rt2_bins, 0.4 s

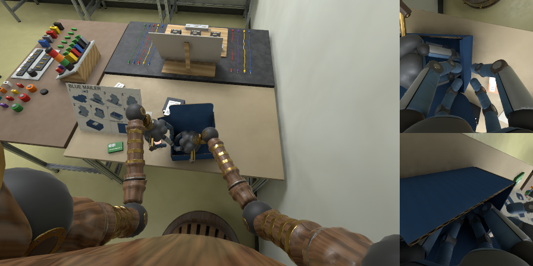R 556 221 24, 6 67 -74, 51 62 60, 0, tips 0 -8 179, 8 1 179, -1 10 180, -9 0 180. L 542 264 102, 7 -33 -94, -84 49 -23, 34, tips 0 27 179, 27 0 179, 0 -27 179, -27 0 179. Base. Camera 100 12 1019, 49 8 -87, 16 -99 0

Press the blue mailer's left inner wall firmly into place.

0 128 128 128 128 128 128 255 128 128 128 128 128 128 128 128 128 128 128 128 128 128 119 128 128 128 211 128 128 128 128 128 128 128 128 128 128 128 128 128 128 128
